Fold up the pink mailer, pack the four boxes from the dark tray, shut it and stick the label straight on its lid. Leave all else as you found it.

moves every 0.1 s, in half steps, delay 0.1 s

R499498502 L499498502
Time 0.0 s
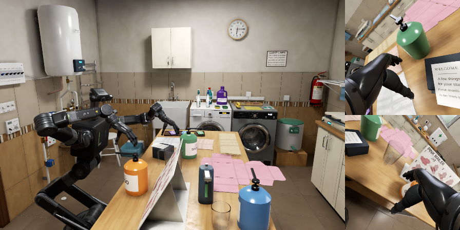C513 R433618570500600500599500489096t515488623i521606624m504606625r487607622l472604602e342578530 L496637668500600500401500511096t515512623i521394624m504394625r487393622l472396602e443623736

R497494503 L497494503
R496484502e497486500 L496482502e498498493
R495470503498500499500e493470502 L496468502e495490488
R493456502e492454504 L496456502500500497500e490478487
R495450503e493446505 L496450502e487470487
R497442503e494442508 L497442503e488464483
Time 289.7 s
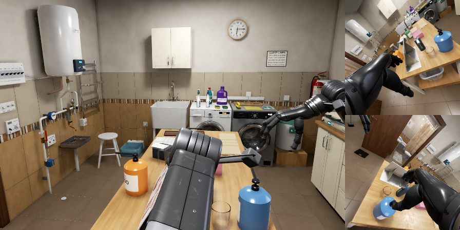C513 R591567433475597508408474529083t515498624i521596625m504596625r487596622l472596607e679582430 L512577372499597526505526404094t515508624i521399625m504399626r487399622l472399604e497554261

B527546480
B528548479
B529551478
B530552477
B532554476
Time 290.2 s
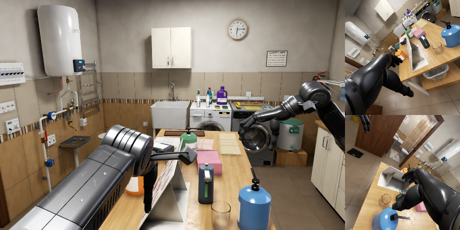C513 R569567432476597510411474536083t515498624i521596625m504596625r487596622l472596607e659582422 L485577377501597526496526404094t515508624i521399625m504399626r487399622l472399604e465554267

B533556476
B533557475
B535560474
B535561474
B536562473
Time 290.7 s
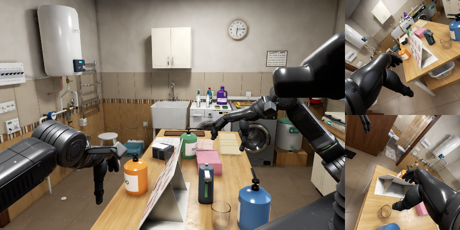C513 R545567432477597512414474545083t515498624i521596625m504596625r487596622l472596607e634582414 L456577386503597526487526404094t515508624i521399625m504399626r487399622l472399604e426554278

B537563472
B538564472
B538565472
B539566471
B540567471
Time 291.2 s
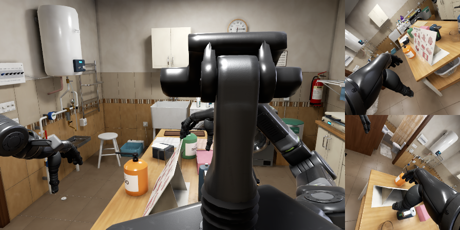C513 R518567435478597514419474553083t515498624i521596625m504596625r487596622l472596607e605582408 L425577398506597526478526406094t515508624i521399625m504399626r487399622l472399604e384554294

B540567471
B539567471
B538566471
B539567471
B539566471
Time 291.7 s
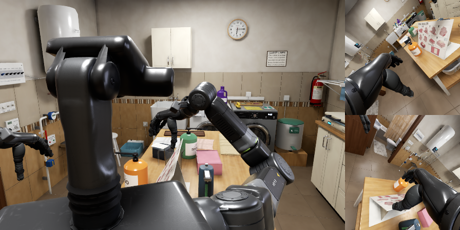C513 R490567441480597517426474562083t515498624i521596625m504596625r487596622l472596607e574582405 L393577415509597525467526409094t515508624i521399625m504399626r487399622l472399604e342554316

B539567471
B539567471
B539566471
B538564472
B537563473
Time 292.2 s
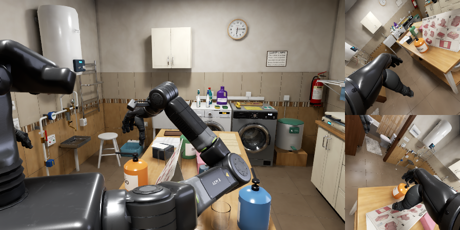C513 R463567450482597519433474569083t515498624i521596625m504596625r487596622l472596607e543582405 L364577435511596524458526413094t515508624i521399625m504399626r487399622l472399604e303554342

B536562473
B537562473
B536561474
B534558475
B533556475
